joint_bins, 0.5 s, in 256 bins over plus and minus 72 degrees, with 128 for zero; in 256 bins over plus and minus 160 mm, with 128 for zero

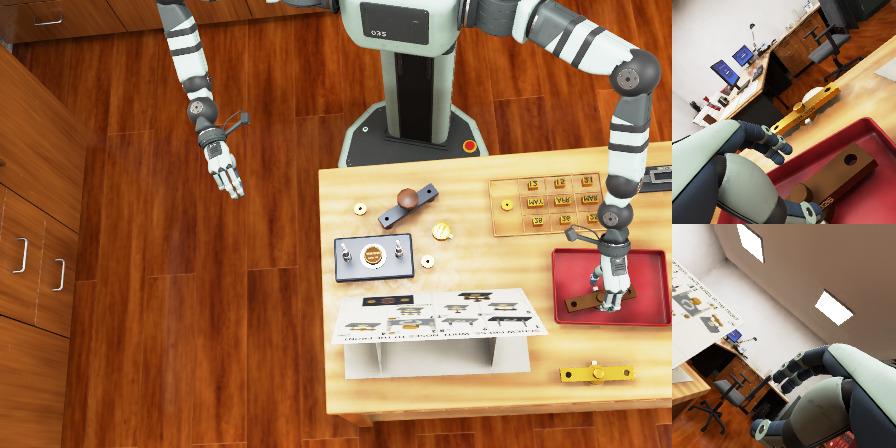R joints 125 79 10 112 -39 -8 -94, 500 -289 197, 58 47 -67, 61 29 74, 38, tips 12 14 104, 20 65 105, 5 65 105, -8 34 56. L joints 111 67 18 79 -4 11 -43, 542 539 63, 27 -7 -96, -87 -44 -21, 51, tips 13 -7 104, 20 -72 105, 5 -71 105, -8 -34 55. Torso joints 829. Base. Camera 974 224 1637, -29 -18 -94, -23 97 -11

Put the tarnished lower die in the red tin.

128 128 128 128 128 128 128 120 128 128 128 128 128 128 128 128 128 128 128 128 120 136 132 156 80 150 118 163 128 128 128 128 128 128 128 128 128 128 128 128 128 128 128 128
